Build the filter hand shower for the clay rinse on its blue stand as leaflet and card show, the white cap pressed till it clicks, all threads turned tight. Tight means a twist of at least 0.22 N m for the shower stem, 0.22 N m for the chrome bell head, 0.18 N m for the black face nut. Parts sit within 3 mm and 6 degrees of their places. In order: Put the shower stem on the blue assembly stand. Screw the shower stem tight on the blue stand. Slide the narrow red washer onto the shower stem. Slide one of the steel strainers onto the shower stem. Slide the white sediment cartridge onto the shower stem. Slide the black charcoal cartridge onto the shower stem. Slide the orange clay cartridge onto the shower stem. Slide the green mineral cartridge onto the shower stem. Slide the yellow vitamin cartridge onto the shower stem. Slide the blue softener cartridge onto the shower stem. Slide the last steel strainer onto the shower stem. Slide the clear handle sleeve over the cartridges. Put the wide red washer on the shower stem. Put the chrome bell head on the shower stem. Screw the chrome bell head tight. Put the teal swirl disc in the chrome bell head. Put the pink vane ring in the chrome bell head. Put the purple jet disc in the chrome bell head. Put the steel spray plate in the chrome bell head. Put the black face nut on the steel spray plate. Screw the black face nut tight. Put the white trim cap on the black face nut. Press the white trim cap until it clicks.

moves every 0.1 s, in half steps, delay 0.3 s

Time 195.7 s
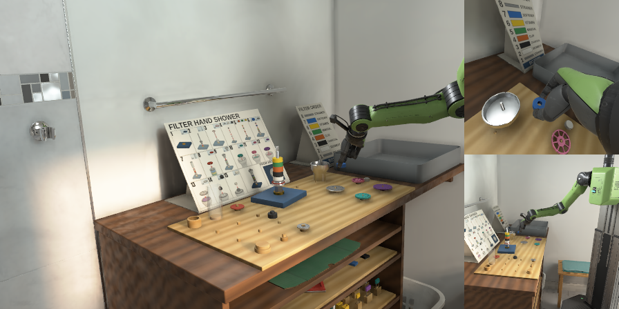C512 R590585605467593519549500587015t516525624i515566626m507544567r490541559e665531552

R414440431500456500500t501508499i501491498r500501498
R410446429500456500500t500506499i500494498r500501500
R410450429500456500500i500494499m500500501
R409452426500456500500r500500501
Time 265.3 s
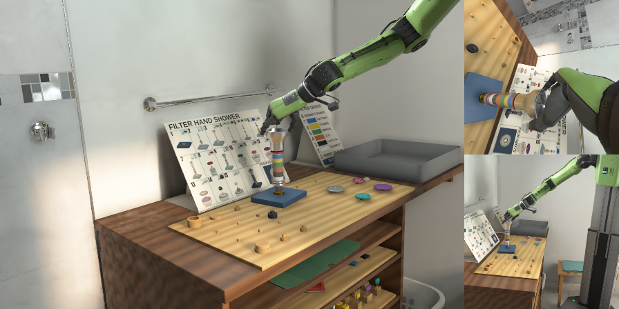C512 R530547558478574563406500467052t515501624i515593625m506544574r490540566e628482557

Rt500506500i500494500
Rt500507500
Rt500507500i500494500
Rt500506500i500494500
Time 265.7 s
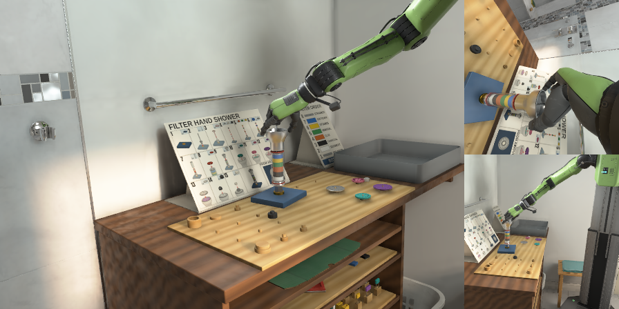C512 R530547558477574563406500465052t515501624i515593625m506544574r490540566e628480558

Rt500501500i500494500
Rt500502500i500498500
R500500500t500509500i501492500m500500499r500500499
Rt500517500i501486500m500500497r500500497
Rt501521499i502482499
R500500500500508500500t501519499m500500497r500500497
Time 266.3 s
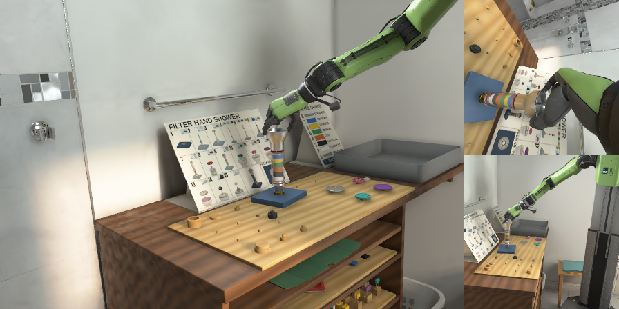C512 R530547558477574563406500465044t515506624i515585625m506544574r490540566e628480558

R498500499497520501500t501519498i502481498m500500497r500500497
R493500501491548500500i501481498m500500497
R490500502485574499500m500500497r500500497
R490498502479588498500
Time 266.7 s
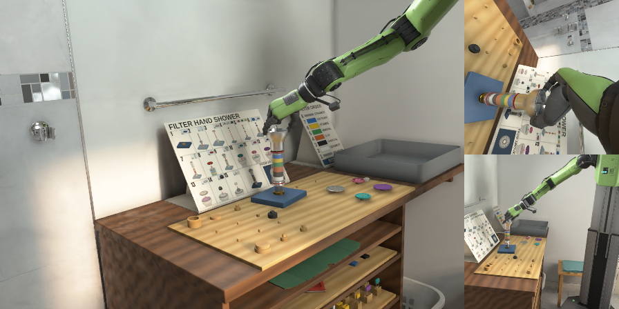C512 R531547558479575563405500469041t515508624i515585625m506544571r490540563e628481557

R490496506474592503500m500500497r500501497
R491496509471592508500
R496496509473592514500
R499496511478592518500t503519499m500500497r500501498
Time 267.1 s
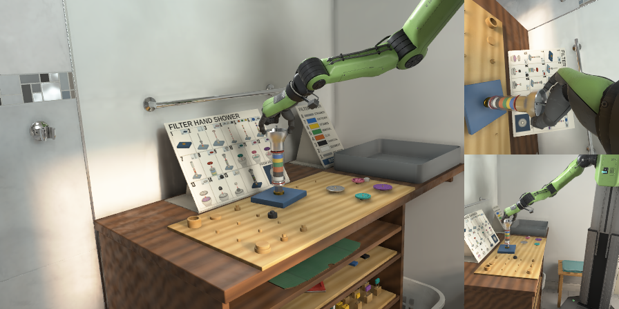C512 R530547558511582555402500521041t514509624i515585625m507544567r490540559e621493547

R502496510481592520500
R503496508485592522500
R504498506490594524500
R505498507495594524500
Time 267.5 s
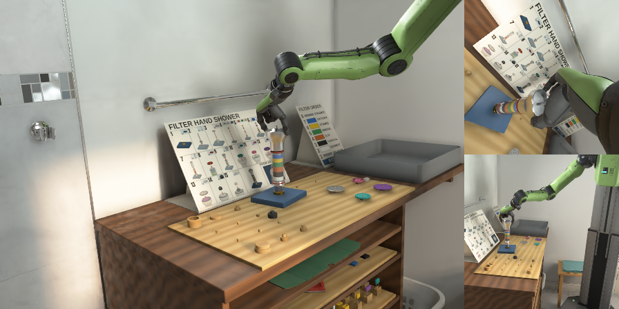C512 R530547559529592525436500577041t514509624i515585625m507544564r490542557e607497537

R506498505498594521500
R505498503502596519500
R504500502505594516500
R504500500507580512500
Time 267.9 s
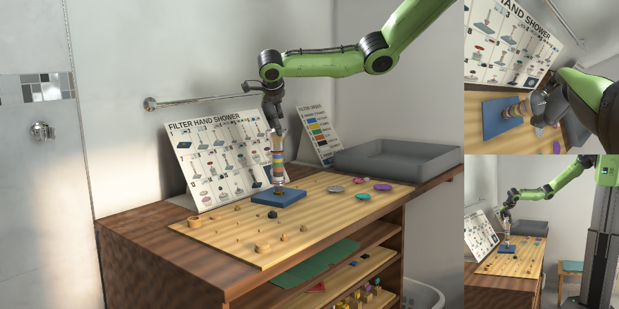C512 R530547559521598500497500600040t515509624i515586625m507544563r490542556e596495531

R504498500507562508500
R503500499505536504500
hold
hold
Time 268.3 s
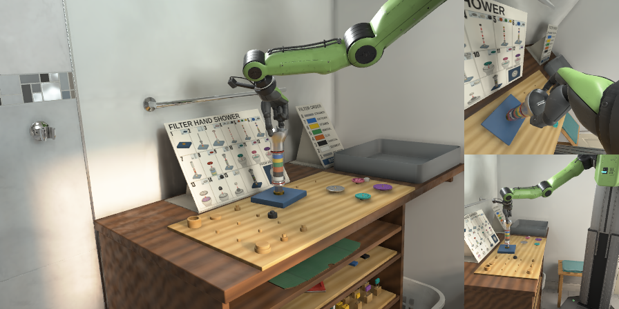C512 R530547559509599494555500584040t516510625i515586625m507544563r490542556e585489525

Rt500513499i501485499m500501500r500501500
Rt500504500i500495500
R500500500500490500500t500499500i500501500m500499500r500499500
R500500500498476499500t500498500i500502500m500499500r500499500
R499502502496448494500t499496500i500502500
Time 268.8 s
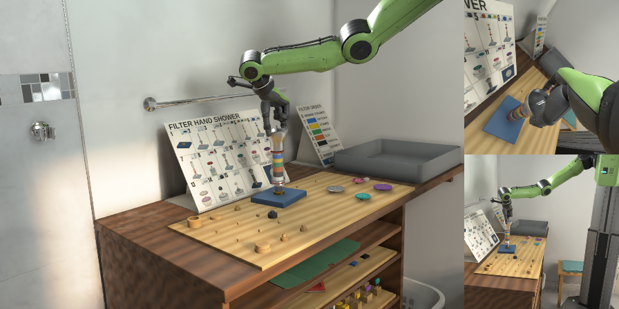C512 R530547559507600494564500577041t517509625i515586625m507544563r490542556e581487523

R496500503495422491500t499495500i500503500
R497500501496408485500t499493500i500505500m500500505r500499504
R496502498498404481500t499495500i500503500m500500507r500499505
R495502496502406479500m500501508r500499508
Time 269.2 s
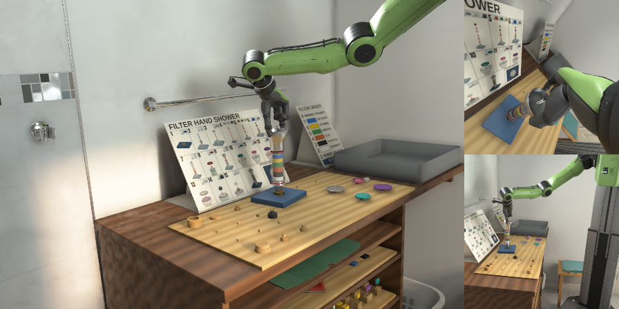C512 R530547559510599494548500587044t517508625i515590625m507544563r490542556e585490525

R495502496504408478500m500500506
R496502494509408478500m500500504r500500504
R497502492513408478500m500500503r500500502
R500502491517408479500
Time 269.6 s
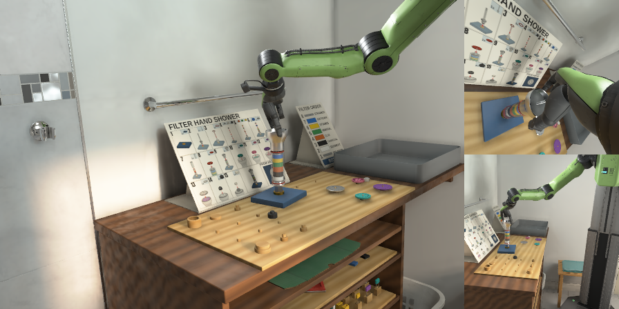C512 R530547559524597504483500599052t516501625i515593625m507543569r490541561e597495531

R503504490522408482500
R505504489525408486500
R504504491528410489500
R508506493527410495500
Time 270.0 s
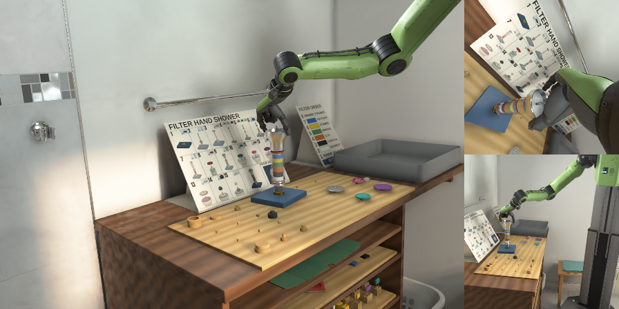C512 R530547559528591531426500567052t515501625i515593625m507544574r490540565e608497537

R509506495523412498500
R511504496517424502500
R507502499508444502500
R505504498502470501500
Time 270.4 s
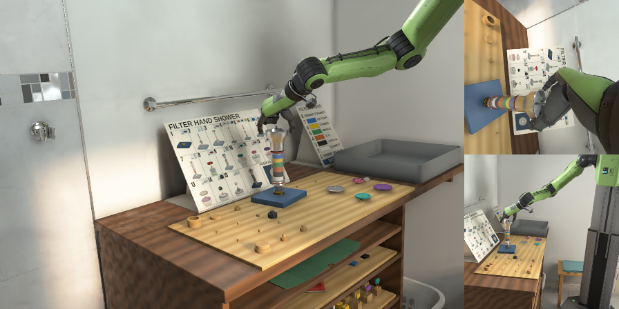C512 R530547558504580560400500507052t515501625i515593625m507544574r490540566e622492548

R503502499500490500500
hold
hold
hold
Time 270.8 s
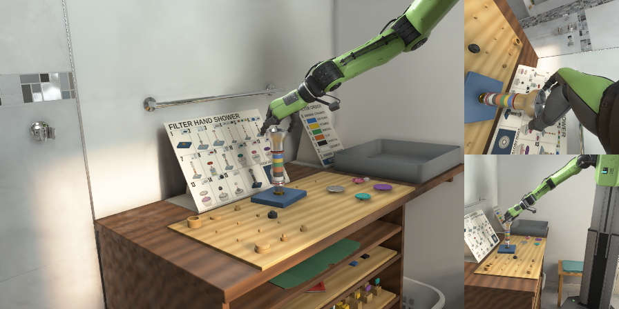C512 R530547558477574563406500466052t515501625i515593625m507544574r490540566e628481557

hold
hold
hold
R500500500
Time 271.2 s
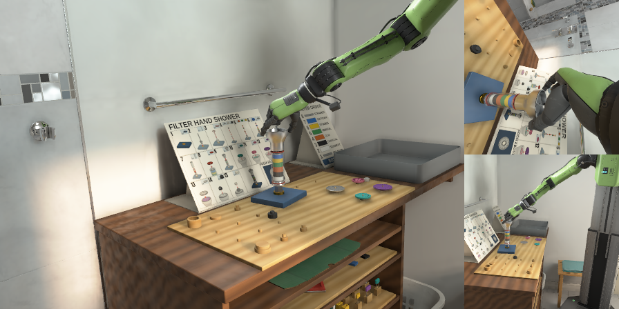C512 R530547558477575562406500465052t515501625i515593625m507544574r490540566e628480558

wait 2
Rt500504500i500493501
R500500500
Ri500494500
Rt500504500i500497500
Ri500502500
Rt500504500
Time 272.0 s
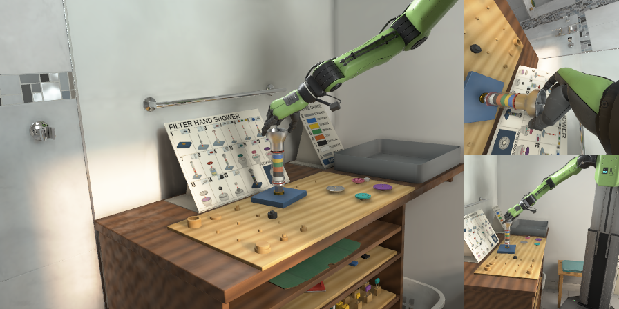C512 R531547558477575563406500465047t516504625i515588626m507544574r490540566e628480558

Rt499500500i500499500
Rt500506500i501491500m500500499r500500499
Rt500513499i501485499m500500497r500500497
Rt501517499i501482499
R500500500500504500500m500500497r500500497
R500500500498510499500t500519498i501482498m500500497r500500497
R496498500496532500500m500500497
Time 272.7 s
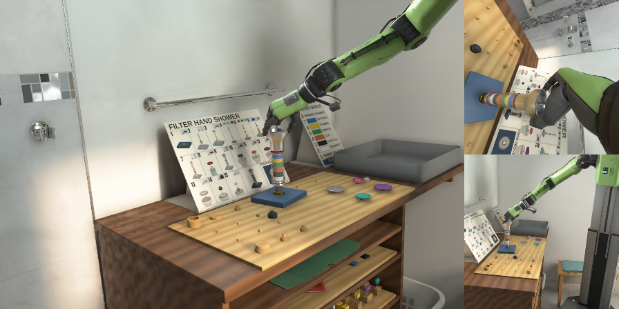C512 R530548558477575562406500465042t515507625i515586626m507544573r490540565e628480558

R493498501489562499500m500500497r500500497
R490496502480584499500m500500497r500501497
R489496504475590501500
R490494506472592506500t502517499i501481499m500500497r500501498
